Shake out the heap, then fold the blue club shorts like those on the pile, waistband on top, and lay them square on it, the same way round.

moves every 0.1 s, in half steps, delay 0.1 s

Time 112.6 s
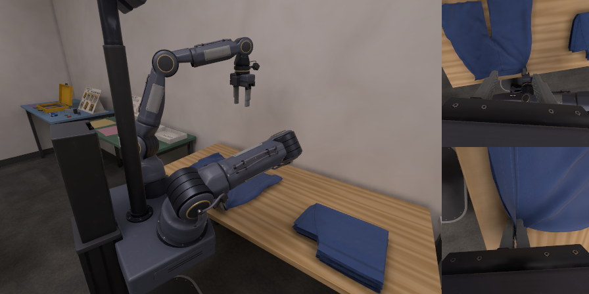C522 R505660456526591532557459571003e552565414 L524548492504600504559501420060e448506469

L491506512500498500496
L485512527500496498500
L474520547502496498500
L469528561502494498500
L462540574502492496500
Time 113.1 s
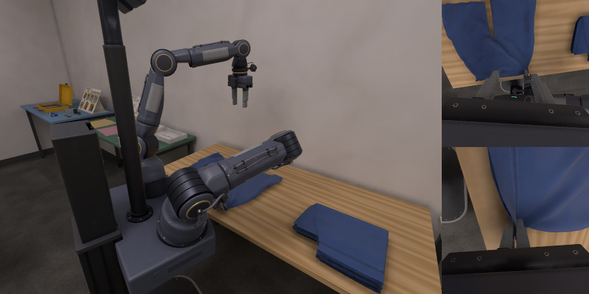C522 R505660456526591532557459571003e552565414 L521552499505600504561501421056e444505472

L458548584502490496500
L456552590502488496500
L460554590502488496500
L462556588504490496500
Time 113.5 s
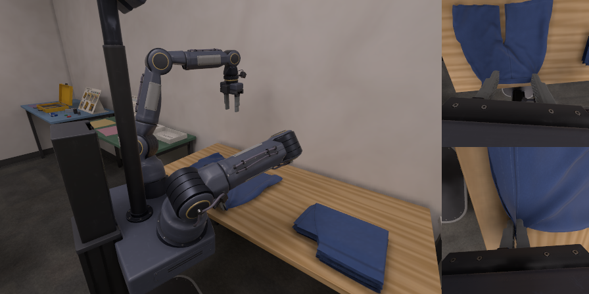C522 R505660456526591532557459571003e552565414 L513562517507600506567500426056e438505478

L464556582504490496500
L466558580504490496500
L468560581502490494500
L470562579502490494500
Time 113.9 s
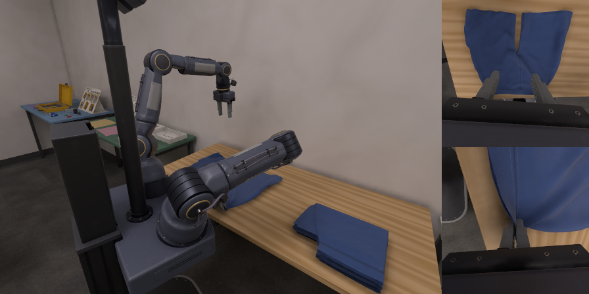C522 R505660456526591532557459571003e552565414 L505575535509599509572499431056e438507483

L472564577504488496500
L474564575504488496500
L476566573502490496500
L477568571502490496500
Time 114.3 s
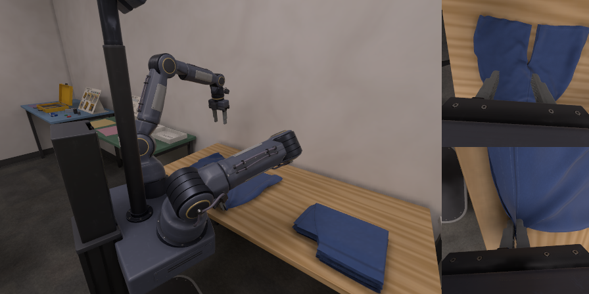C522 R505660456526591532557459571003e552565414 L500589552511599511578498437056e443511491

L479568569504490496500
L481570569504488494500e532534540
L485572569504490494500
L485574567504490496500
